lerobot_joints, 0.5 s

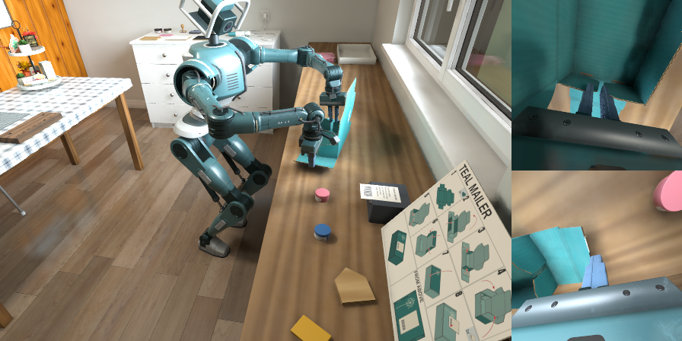R joints 81 48 -83 84 89 -85 38, 526 -260 51, 1 12 -99, -4 -99 -12, 0. L joints 86 26 -87 83 80 -87 -36, 538 105 69, 12 0 -99, -99 6 -12, 13. Torso joints 278. Base. Camera 722 -1252 694, -33 76 -56, 93 37 -4
{"right_j1.pos": 81.4, "right_j2.pos": 47.7, "right_j3.pos": -83.5, "right_j4.pos": 84.1, "right_j5.pos": 89.3, "right_j6.pos": -85.1, "right_j7.pos": 38.4, "right_grip.pos": 0, "left_j1.pos": 85.6, "left_j2.pos": 25.9, "left_j3.pos": -86.7, "left_j4.pos": 83.3, "left_j5.pos": 80.3, "left_j6.pos": -87.4, "left_j7.pos": -36.0, "left_grip.pos": 12, "t1.pos": 277.6, "forward.pos": 0.0, "left.pos": 0.0, "turn_left.pos": 0.0}

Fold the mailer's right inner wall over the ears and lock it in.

{"right_j1.pos": 74.8, "right_j2.pos": 51.3, "right_j3.pos": -77.7, "right_j4.pos": 81.9, "right_j5.pos": 104.6, "right_j6.pos": -74.3, "right_j7.pos": 28.6, "right_grip.pos": 0, "left_j1.pos": 84.5, "left_j2.pos": 25.6, "left_j3.pos": -87.2, "left_j4.pos": 82.2, "left_j5.pos": 80.3, "left_j6.pos": -86.7, "left_j7.pos": -36.7, "left_grip.pos": 15, "t1.pos": 276.5, "forward.pos": 0.1, "left.pos": 0.1, "turn_left.pos": 0.0}
